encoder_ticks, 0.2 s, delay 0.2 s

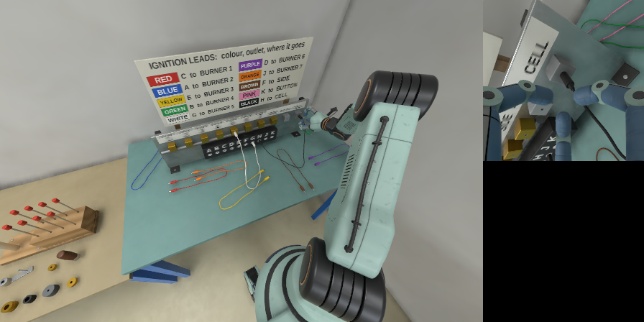R joints 48 45 94 -67 -47 -140, 579 -413 1007, 90 -3 -43, -43 1 -91, 26, tips 0 -21 133, 18 11 133, -18 10 132. Torso joints 301. Base. Camera 40 180 1547, 57 -24 -78, -38 -92 0
2589,2558,3116,1283,1515,453,26,0,-21,133,18,11,133,-18,10,132,301,0,0,2048

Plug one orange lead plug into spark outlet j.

2570,2432,3305,1216,1543,531,26,0,-21,133,18,11,133,-18,11,133,301,0,0,2048
